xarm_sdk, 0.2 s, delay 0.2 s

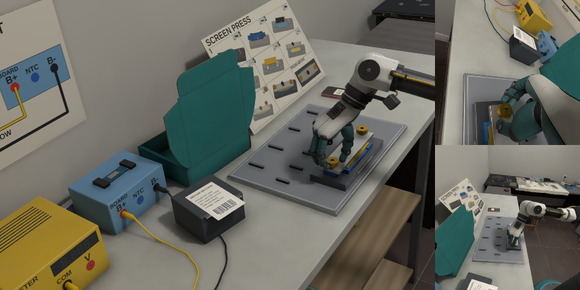R 468 -347 70, 1 -1 -100, 70 71 0, 31, tips 15 24 124, 24 70 125, 6 70 125, -10 40 66, -21 39 59. Base. Camera 167 634 771, 45 -72 -53, -88 -46 -12
arm.set_servo_cartesian([468.1, -347.4, 69.5, 180.0, 0.6, 135.5])
arm.set_gripper_position(271)
arm.move_thumb(14.7, 24.2, 124.3)
arm.move_index(24.2, 69.6, 125.1)
arm.move_middle(5.9, 70.0, 125.5)
arm.move_ring(-9.7, 40.0, 66.1)
arm.move_little(-21.3, 38.6, 59.3)
base.move(0.0, 0.0, 0.0)

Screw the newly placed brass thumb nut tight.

arm.set_servo_cartesian([467.3, -347.7, 70.5, 179.6, 0.1, 135.6])
arm.set_gripper_position(187)
arm.move_thumb(14.7, 32.2, 124.3)
arm.move_index(24.2, 62.6, 125.1)
arm.move_middle(5.9, 61.0, 125.5)
arm.move_ring(-9.7, 40.0, 66.3)
arm.move_little(-21.1, 38.6, 59.3)
base.move(0.0, -0.1, 0.0)
